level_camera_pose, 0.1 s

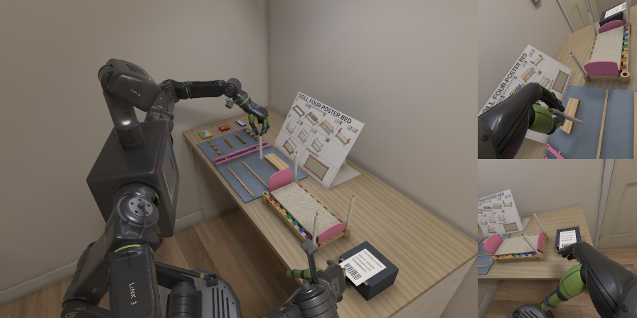R 133 658 447, -32 66 68, 94 18 28, 96, tips 15 -12 123, 21 106 124, 4 106 125, -13 107 122, -28 104 102. L 45 638 1109, 4 100 -1, -96 4 28, 5, tips 15 -36 124, 23 -55 125, 6 -56 125, -10 -40 63, -21 -39 58. Base. Camera 839, -4 57 82, 100 7 0
R533665362468566568594518528096t500500500i500500500m500500500r500500500l500500500 L511659527504600499404504528005t500500500i500500500m500500500r500500500l500500500 B500500500

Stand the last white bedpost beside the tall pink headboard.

L512659515504600498410504543000t500497499i500501500m500502499
